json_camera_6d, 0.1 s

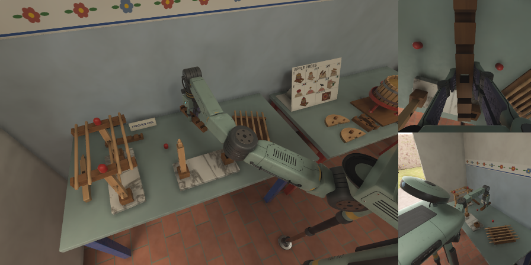R -32 -83 953, -1 64 77, 79 -46 40, 28. Base. Camera 1590, 0 -64 -76
{"arm": {"position": [-0.032, -0.083, 0.953], "rotation": [-0.613, -0.609, 0.503, 0.790, -0.464, 0.401], "gripper": 0.028}, "base": [0.000, 0.000, 0.000]}

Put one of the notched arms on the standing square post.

{"arm": {"position": [-0.037, -0.092, 0.899], "rotation": [-0.575, -0.628, 0.525, 0.818, -0.437, 0.374], "gripper": 0.017}, "base": [0.000, 0.000, 0.000]}
